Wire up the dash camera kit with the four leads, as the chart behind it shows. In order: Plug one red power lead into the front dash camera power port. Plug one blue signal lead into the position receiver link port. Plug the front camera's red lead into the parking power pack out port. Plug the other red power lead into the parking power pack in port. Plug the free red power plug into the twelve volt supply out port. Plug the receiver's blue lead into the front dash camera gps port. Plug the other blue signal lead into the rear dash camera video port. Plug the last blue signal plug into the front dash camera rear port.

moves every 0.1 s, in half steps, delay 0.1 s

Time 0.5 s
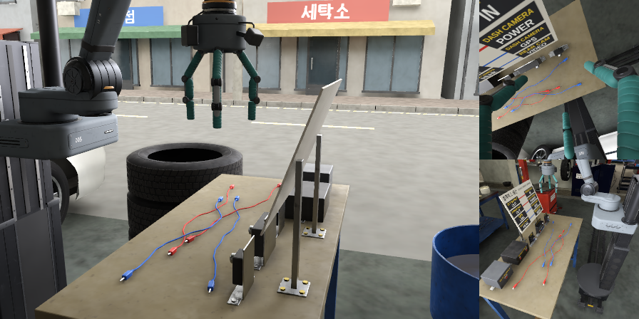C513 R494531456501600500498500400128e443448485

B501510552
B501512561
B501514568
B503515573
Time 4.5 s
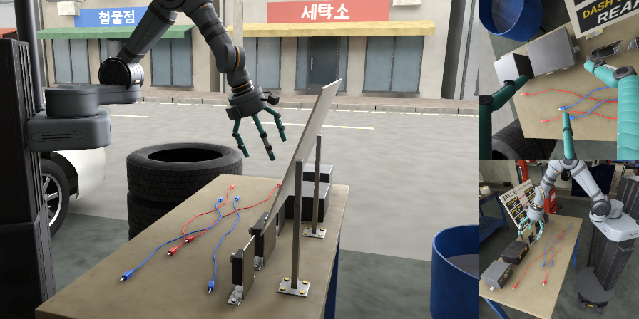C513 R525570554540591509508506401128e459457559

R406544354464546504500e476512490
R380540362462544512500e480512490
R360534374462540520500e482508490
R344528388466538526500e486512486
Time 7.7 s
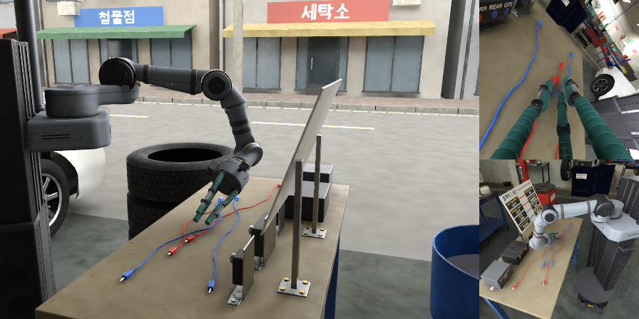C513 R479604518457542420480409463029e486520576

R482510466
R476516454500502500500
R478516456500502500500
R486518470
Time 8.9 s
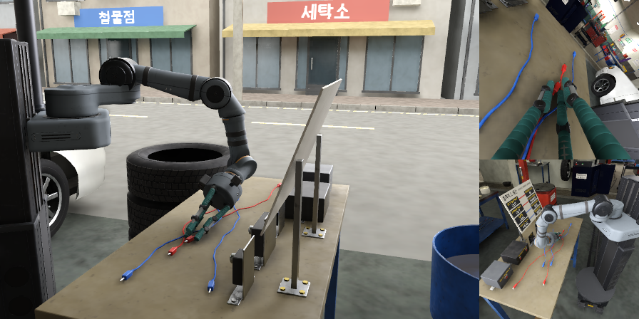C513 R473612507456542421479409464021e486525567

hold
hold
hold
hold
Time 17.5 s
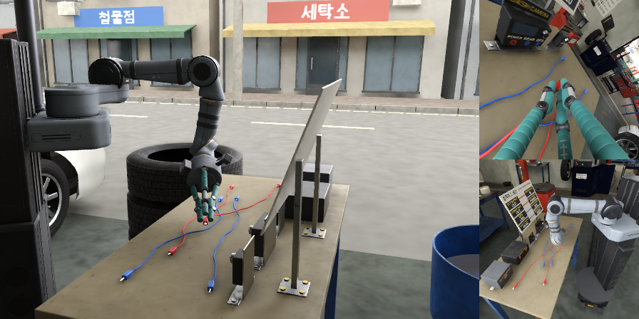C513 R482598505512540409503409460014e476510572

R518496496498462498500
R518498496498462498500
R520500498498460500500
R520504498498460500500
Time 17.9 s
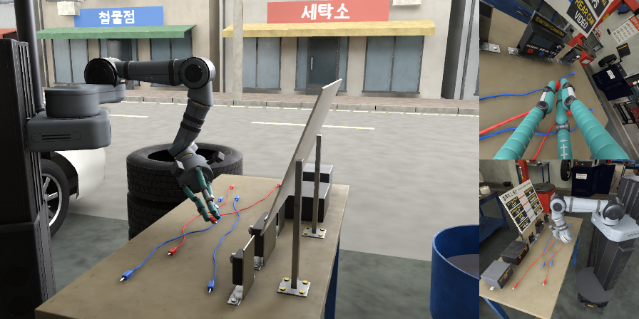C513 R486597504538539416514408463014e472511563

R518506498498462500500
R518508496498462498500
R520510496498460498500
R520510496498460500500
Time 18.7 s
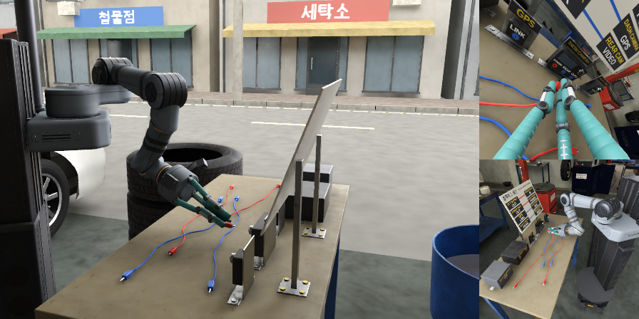C513 R494601503578537450531407479014e454522518

R524512496498462500500
R532514492498472500500e478506436
R536516488498484502500
R526512490
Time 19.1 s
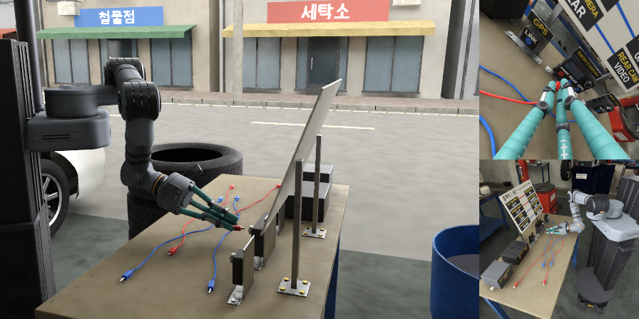C513 R500603503589535470533406488014e445526498

hold
hold
hold
hold
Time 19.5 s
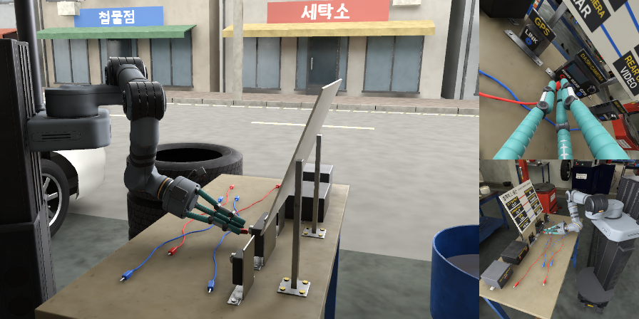C513 R503605501589536472534407489014e447526498

hold
R500502500
hold
R500502498
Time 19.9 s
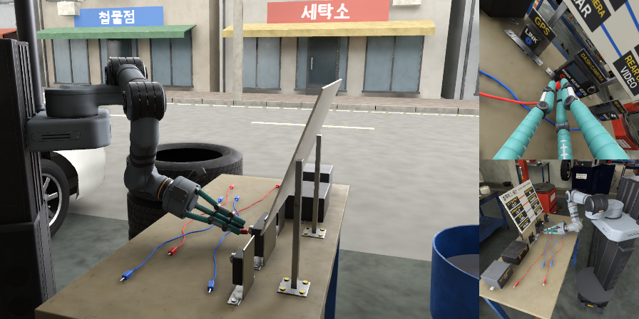C513 R503605501589536472534407489014e447526498

hold
hold
hold
R512500494
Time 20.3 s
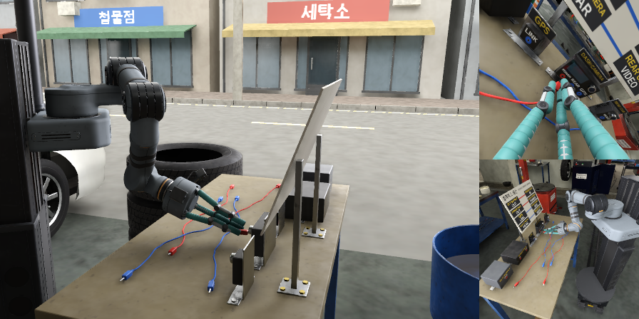C513 R503605501589536472534407489014e447526498

R524500488
R526500488
R520500492
R516500494500502500500
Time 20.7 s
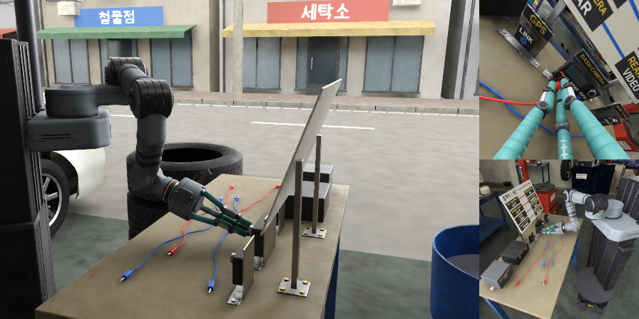C513 R507605499589536472534407489014e451524499

R516500496
R514500496
R514500496
R514500496
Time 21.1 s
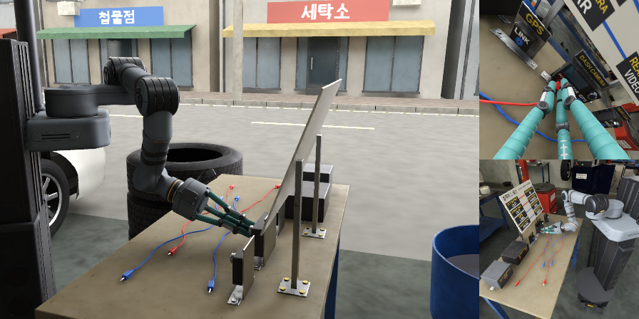C513 R510605498589536471535407489014e455523501

hold
hold
R520500494
R528500492
R528500492
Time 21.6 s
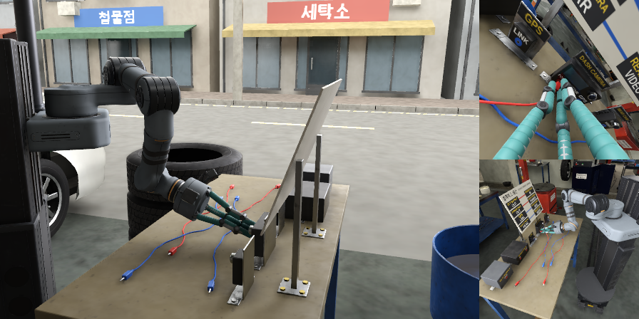C513 R510605498588537471535407488014e456523502

hold
hold
R508500498
R498500502
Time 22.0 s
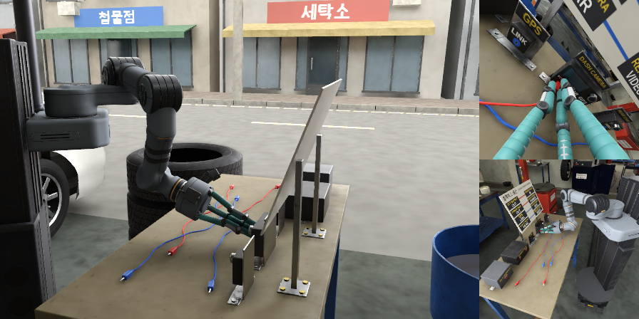C513 R511605498588537471536407488014e457522503

R496500502
hold
hold
R498500502500500500514
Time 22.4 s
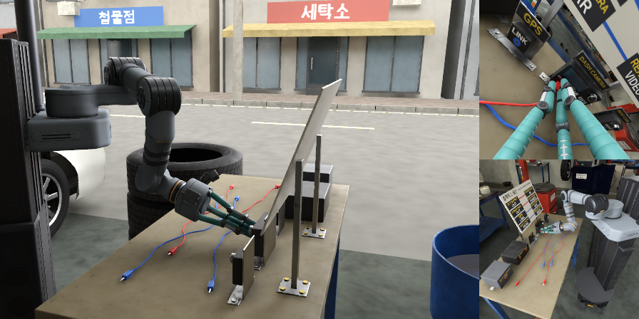C513 R511605498589536471534407489014e456523502

R500500502
hold
R500500500
hold
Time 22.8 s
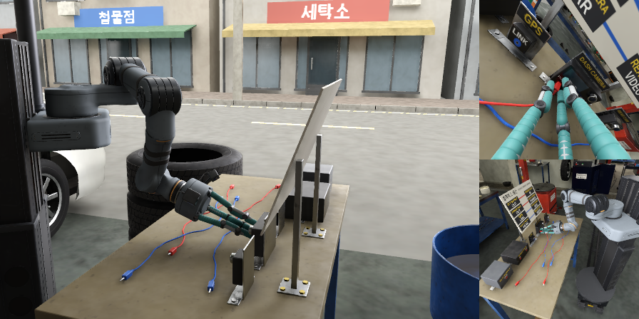C513 R511605498589536471534407489025e456523502

hold
hold
hold
hold
R480488506
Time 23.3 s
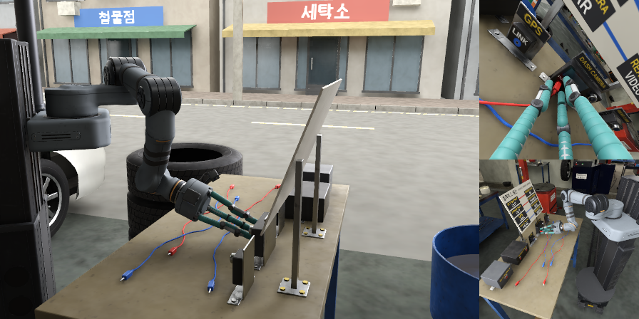C513 R511605498589536471534407489028e456523502

R460478516500496500500
R460476532500486502500
R474480546500476502500
R490484554500468500500
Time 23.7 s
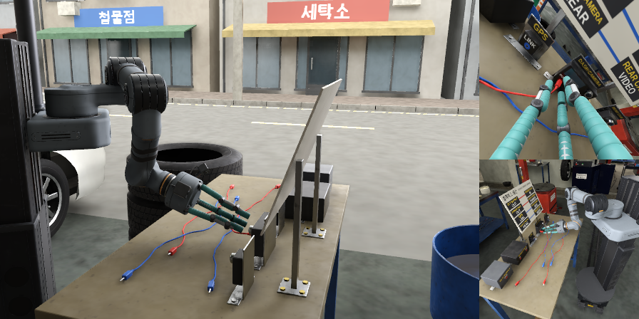C513 R504601503590537477536407491028e449521497

R498488558500462500500
R500490560500460500500
R498490558500460500500
R498490558500460502500
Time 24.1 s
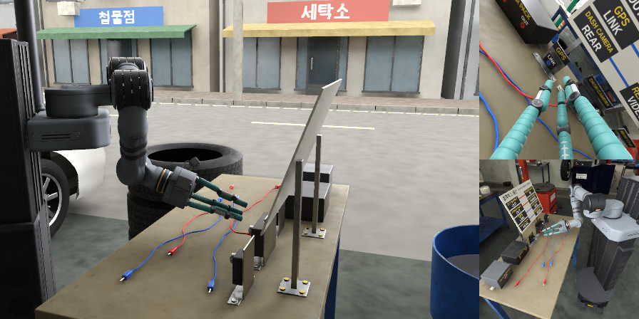C513 R503599515593537501537407501028e442519491

R498492558500460502500
R498494560500460502500
R498496558498462502500
R498498558498462502500
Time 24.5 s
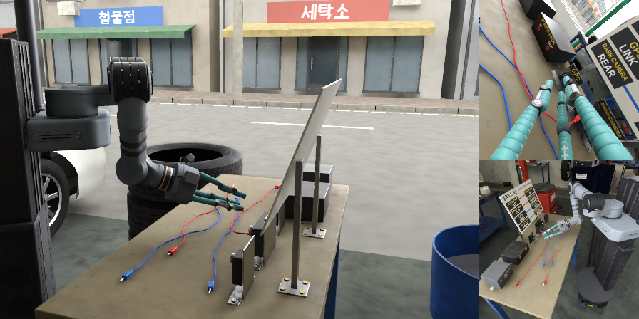C513 R503597528589538526536408512028e442514488

R498500558500462502500
R496502556500462502500
R496502556500462502500e538490514
R496504556500462500500
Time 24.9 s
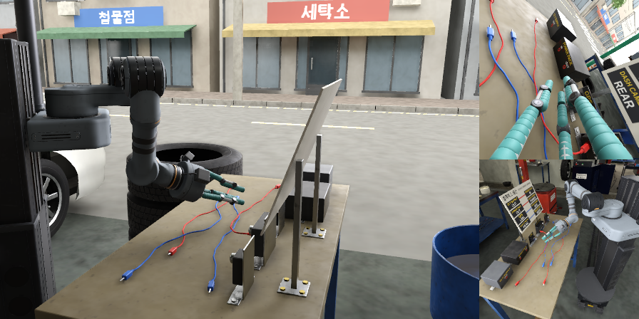C513 R502597540578539549532408523028e450511489

R496506558498462502500
R496510556498462502500
R496512552500464502500
R494512554500464500500
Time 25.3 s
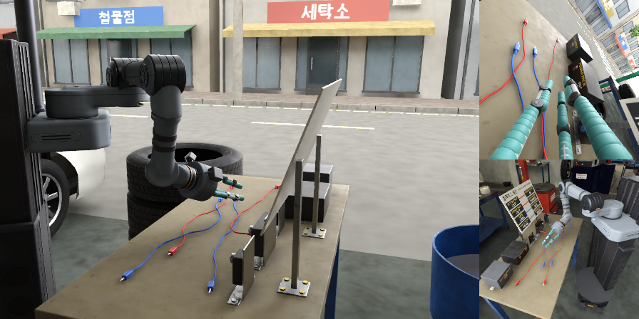C513 R501599552560541569525409532028e460510494

R494512554498464500500
R496514554498464502500
R496514554500464502500
R494514552500464502500
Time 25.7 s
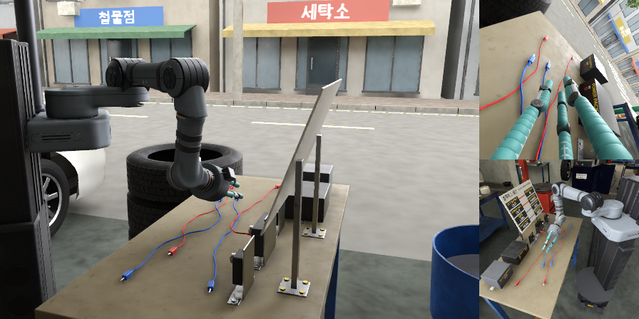C513 R500602564539541582517409538028e472512501

R494512546498468500500
R496510536498474500500
R498506526500482500500
R500504514500492500500
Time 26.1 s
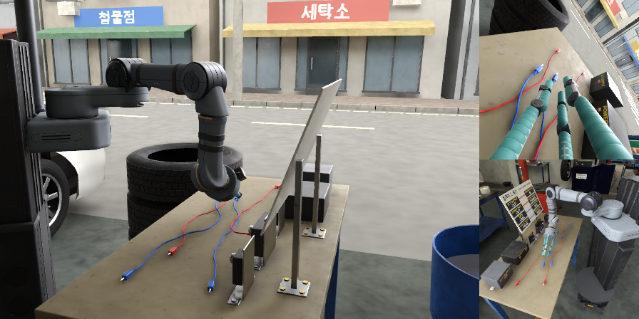C513 R499604573519542589508409541028e481514510

hold
hold
hold
hold
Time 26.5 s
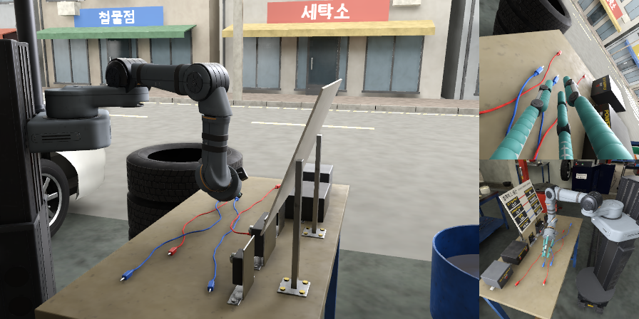C513 R499604574517542589507409541028e483515512

hold
R500498500
hold
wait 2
R504504520
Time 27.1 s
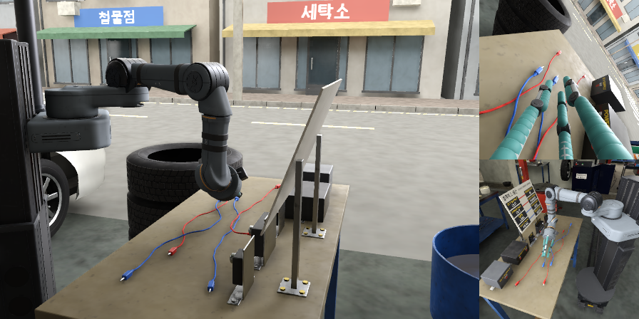C513 R499604574517542589507409542028e483514512

R508510540
R510514550
R510516546
R506518532500500500500
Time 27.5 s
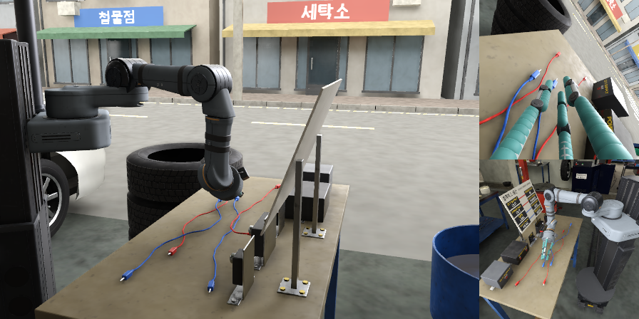C513 R501606581517542589507409541028e485516518

R504520518e494520522
R502520508
R500520506
R502514502
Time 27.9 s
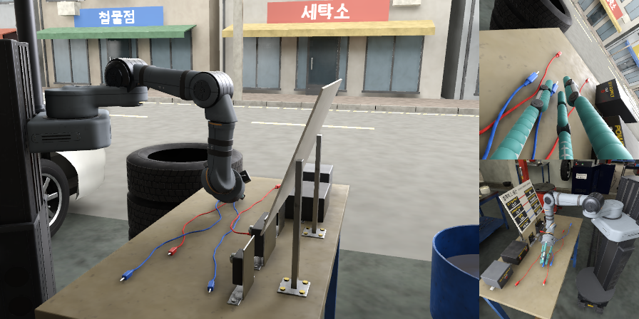C513 R501610586517542589507409541028e485520523

hold
hold
R502506498498500500472
R502508498
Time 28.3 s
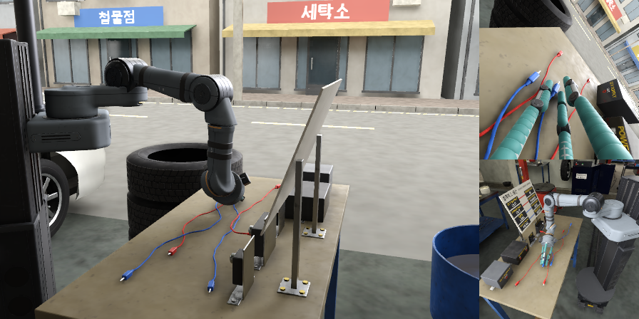C513 R501611587517541590507409541028e485522523

hold
R504508498
hold
hold
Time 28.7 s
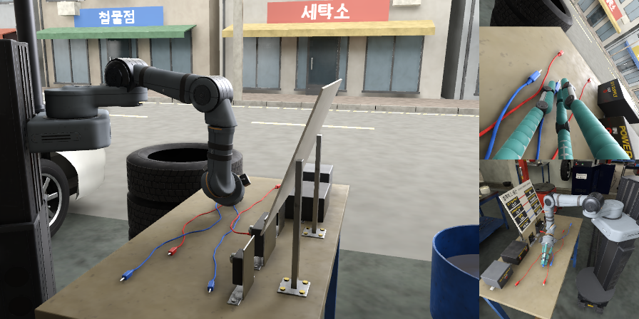C513 R501612586516541590507409541015e485523523

hold
hold
hold
hold
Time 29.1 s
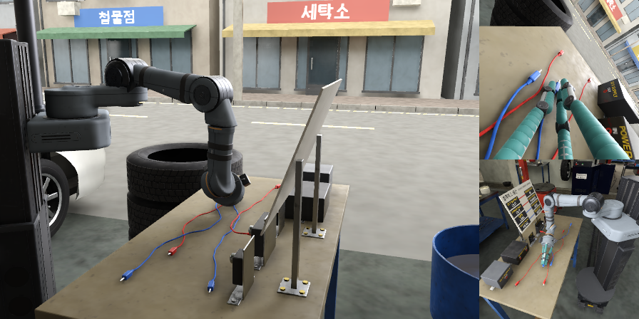C513 R501612586516541589507409541014e485523523

R502478498498502500500
R502458496498506500500
R502456484500516502500
R502466472502526500500
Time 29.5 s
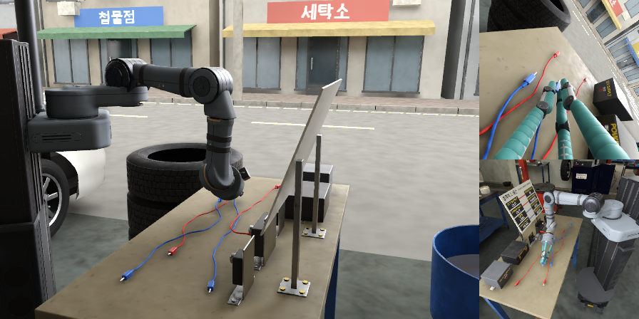C513 R502606586520543588509410542014e485517523

R506476464502532500500
R506482462502536500500
R506484462502536500500
R506486460502536500500e454494472
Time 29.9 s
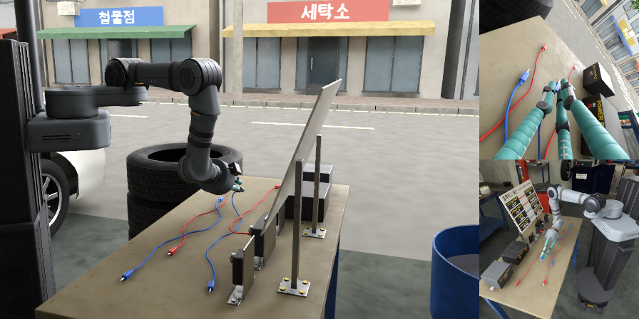C513 R503601578542542581519409538014e478512515

R506486460500536500500
R504488460500538500500
R504490460500538500500
R506492458500536500500
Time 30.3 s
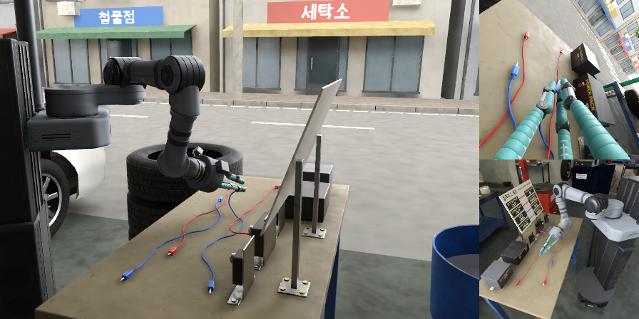C513 R504599569563542566529409531014e469510510

R506494458500536500500
R504494460502536498500
R504498460500538498500
R504500458500538500500
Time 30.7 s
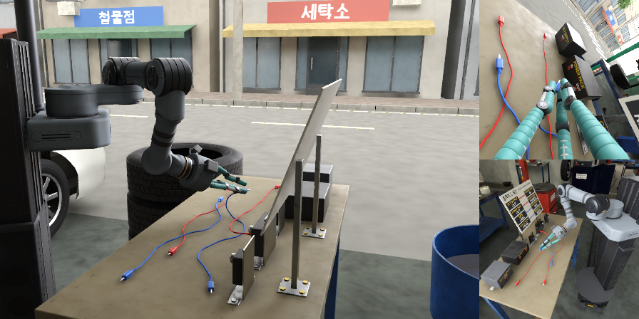C513 R505597560578541547535409521014e461512507

R504502458500538500500
R504506458500538500500
R504508456500538498500
R502508456500538498500
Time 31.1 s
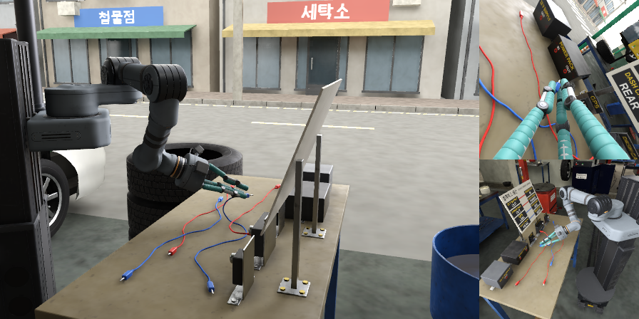C513 R506598550588542523540409511014e458516509

R502510458500538498500
R502514456500538500500
R502514456500538500500
R504512458500538500500
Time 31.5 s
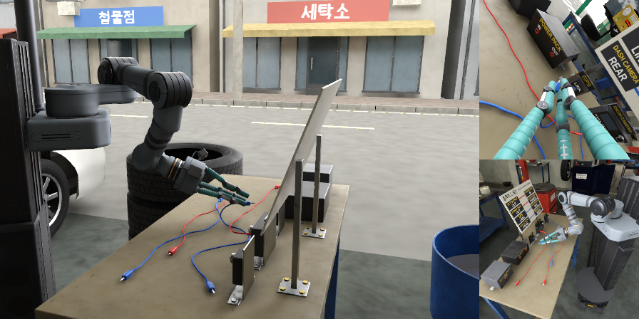C513 R506600541591542498542409499014e460520516

R506512456498538498500
R510514458498536498500
R522514468500526498500
R534512478500514500500
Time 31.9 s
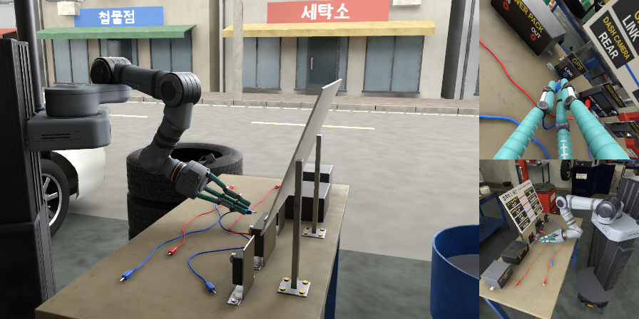C513 R508603532588541476539409489014e464521533

R526508490
hold
hold
R500500502
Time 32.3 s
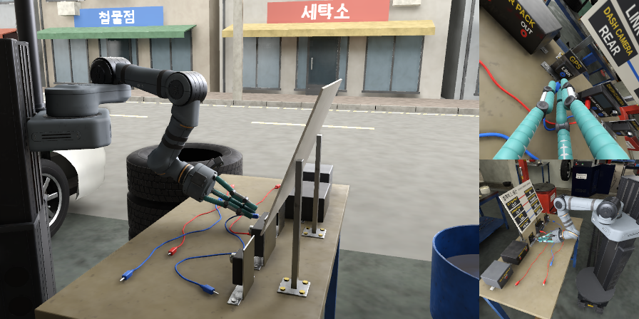C513 R512605530587541472539409488014e467520538

hold
R512500496500502500500
R524500492
R528500492500502498500
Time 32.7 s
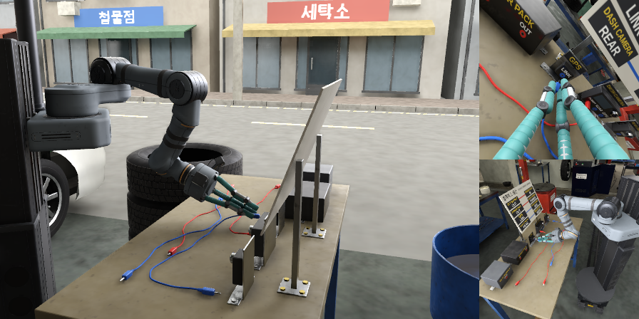C513 R513605529587541471539409487014e468520539

R524500492
R518500494500502500500
R514498496
R514498496
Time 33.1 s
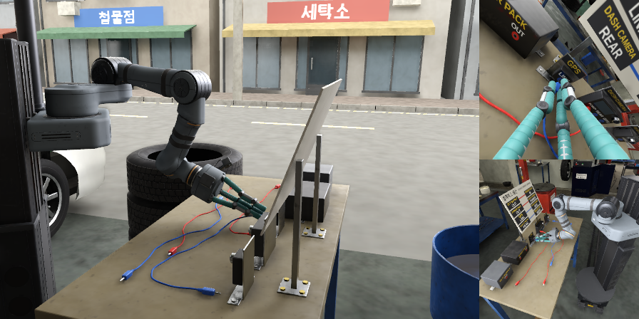C513 R518605528587540471538408487014e470520541

R514500496
R512498496
hold
hold
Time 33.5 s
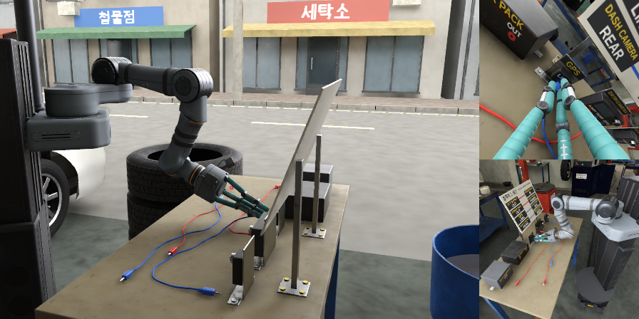C513 R520605527586541470539409487014e471519541

hold
R512500498
R520500494
R524498494
R528500492
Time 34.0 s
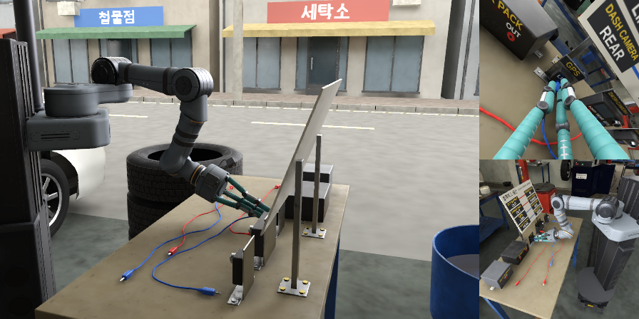C513 R521605527586541470539409486014e472518541

R526500492
hold
hold
R510498498
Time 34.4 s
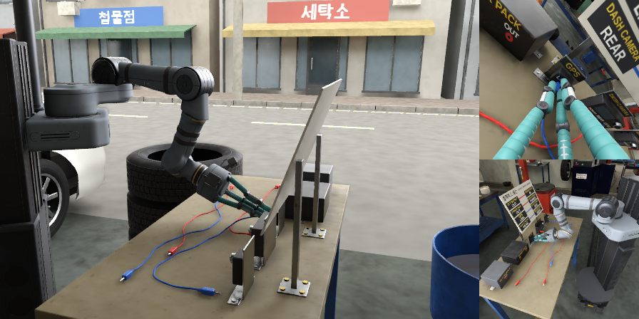C513 R522605527586542470539409486014e473518541

R500498502
R498498502
hold
hold
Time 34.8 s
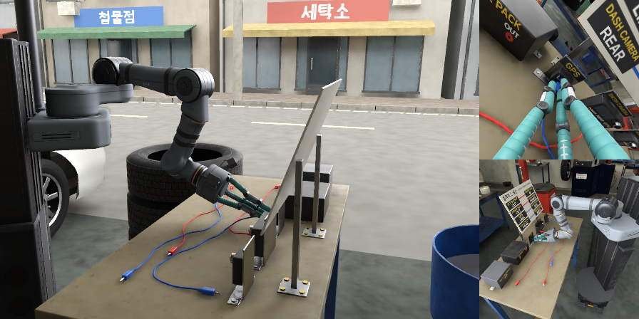C513 R522605527586541470538409487014e472518541

R498498500500500500514
R500498500
hold
hold
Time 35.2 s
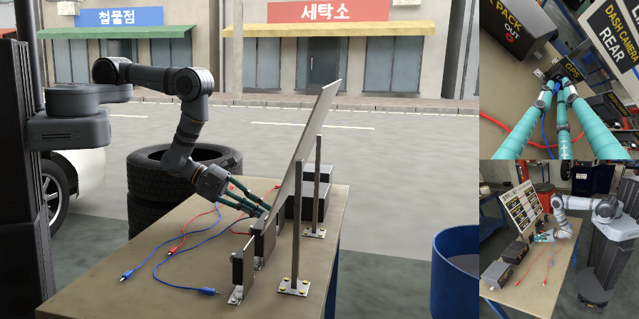C513 R522605527586541470539409487026e472518541

hold
hold
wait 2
R480488508500498500500
R460476522500496500500
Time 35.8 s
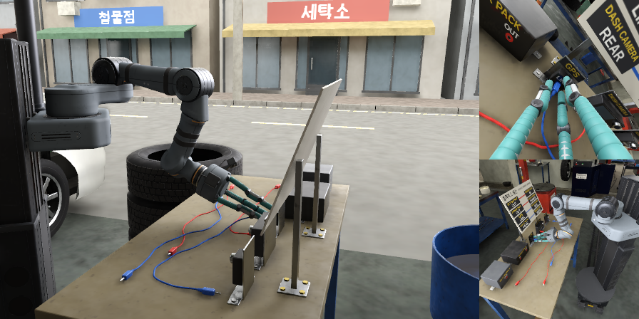C513 R522605527586541470538409487028e472518541

R462472546500486498500
R478478568500474498500
R496486580500466500500
R504488586500462500500
